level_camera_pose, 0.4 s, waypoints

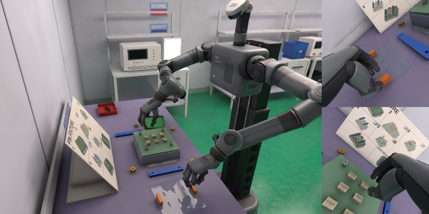R -58 536 929, -5 100 -1, -93 -5 -36, 20, tips 17 29 124, 25 66 125, 6 65 125, -13 40 66. L 131 619 631, -12 99 -3, 95 13 30, 24, tips 17 -27 124, 25 -67 124, 6 -67 124, -13 -41 66. Camera 1521, 0 43 90, 100 0 0
R485634482495600499407495464020t500500500i500500500m500500500r500500500 L533655408488599497595513530024t500500500i500500500m500500500r500500500

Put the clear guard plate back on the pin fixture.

R485637522499600500420500440020r500500499
